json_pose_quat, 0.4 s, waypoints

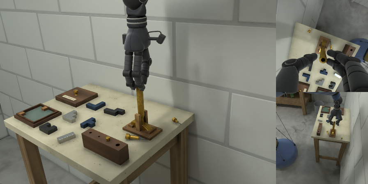R 865 -54 185, 0 1 -100, -98 -18 0, 28, tips 0 -26 176, 15 24 178, -15 24 178. Camera 188 -532 509, 74 54 -40, 56 -83 -7
{"arm": {"position": [0.865, -0.054, 0.185], "rotation": [0.003, -0.770, 0.639, 0.003], "gripper": 0.028, "thumb": [0.000, -0.026, 0.176], "index": [0.015, 0.024, 0.178], "middle": [-0.015, 0.024, 0.178]}}

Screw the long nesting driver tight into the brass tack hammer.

{"arm": {"position": [0.863, -0.052, 0.185], "rotation": [0.003, -0.965, 0.264, 0.001], "gripper": 0.027, "index": [0.015, 0.025, 0.178]}}
